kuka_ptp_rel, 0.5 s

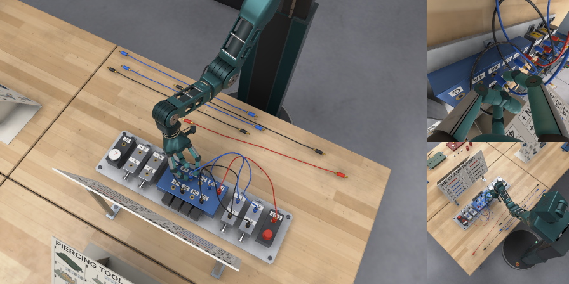R joints 15 32 76 9 -107 -68, 598 -14 74, 40 63 -66, 39 54 75, 29, tips 0 29 107, 17 10 153, -17 10 152. Torso joints 690. Base. Camera 975 245 1233, -40 -19 -90, -46 89 2

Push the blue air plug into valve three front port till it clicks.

PTP_REL {A1 -2.60, A2 0.83, A3 3.72, A4 -5.05, A5 -4.80, A6 2.99}
GRIP(29.8)
